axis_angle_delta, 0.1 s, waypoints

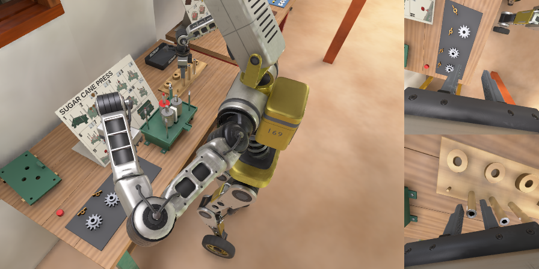R 451 -336 96, 0 0 -100, 40 -92 0, 33. L 330 319 307, 0 0 -100, -100 1 0, 42. Base. Camera -20 646 975, 20 -58 -79, -92 -38 5

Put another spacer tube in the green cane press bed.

right position: 0.0 0.0 0.0; rotation: 0.39 -0.88 -0.27 0.6; gripper: 0.0
left position: -0.1 -0.1 0.0; rotation: -0.81 0.59 0.02 0.4
base: 0.0 0.0 0.0
